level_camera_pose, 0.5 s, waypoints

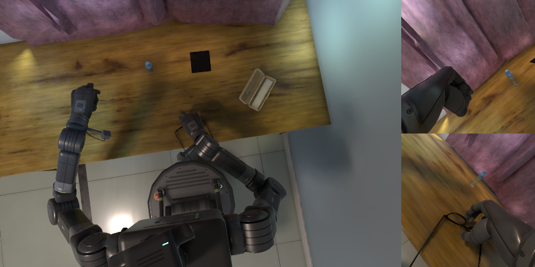R -71 1287 168, -9 98 15, -50 -18 85, 26, tips 15 26 125, 24 67 125, 6 67 125, -10 40 66, -21 39 60. L -384 1073 256, 4 87 49, -8 49 -87, 0, tips 21 -44 80, 18 -46 124, 6 -44 74, -10 -40 66, -22 -39 60. Base. Camera 1313, -1 100 10, 100 1 0
R482822292491598515450482585026t500500500i500500500m500500500r500500500l500500500 L404768314504587549492549413000t500500500i500500500m500500500r500500500l500500500 B500500500

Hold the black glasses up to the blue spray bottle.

R482824292491598515450482585026t500500501r500499501 Li500499501m499500500
